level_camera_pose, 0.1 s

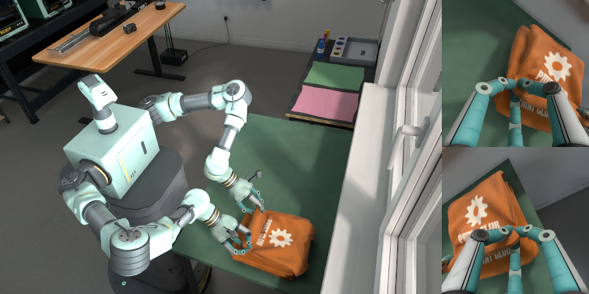R -1 997 569, 62 74 -25, -78 57 -24, 3, tips 0 -11 145, 6 3 143, -9 5 144. L 60 999 724, 62 74 -25, 42 -59 -69, 4, tips 0 12 145, 7 -3 143, -8 -5 143. Base. Camera 1094, -6 68 73, 100 9 0
R500749392562574475422557476003t500500500i500500500m500500500 L515750431562574475542441431004t500500500i500500500m500500500 B500500500

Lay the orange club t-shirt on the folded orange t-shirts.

R497751393562574475422557476002t500515491i484491489m519489488 L512751432562574475542441431000t500486492i483508488m517510489
